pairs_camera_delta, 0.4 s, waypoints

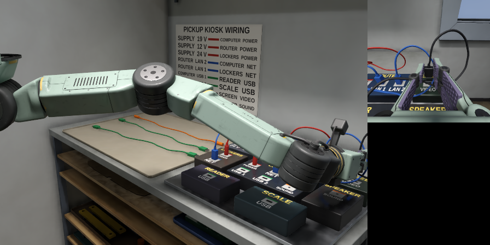R 386 80 763, 72 2 69, 68 20 -71, 20. Base. Camera 1207, -1 -96 -28

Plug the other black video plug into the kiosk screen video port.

position x=-1 y=+4 z=+4 rotation rx=+0.0 ry=-0.1 rz=+0.2 grip=-10 | base forward=+0 left=+0 turn_left=+0.0
